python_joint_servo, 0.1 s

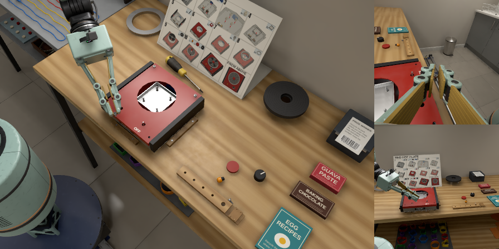R joints 45 35 141 -60 65 -3, 84 -431 127, -85 -25 -46, -28 96 -1, 9. Torso joints 75. Base. Camera -534 -585 947, 54 -6 -84, -12 -99 0
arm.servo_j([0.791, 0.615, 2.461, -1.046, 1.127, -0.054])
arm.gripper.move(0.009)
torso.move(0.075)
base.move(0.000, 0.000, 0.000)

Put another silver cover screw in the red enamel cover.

arm.servo_j([0.672, 0.671, 2.454, -1.021, 1.193, -0.014])
arm.gripper.move(0.000)
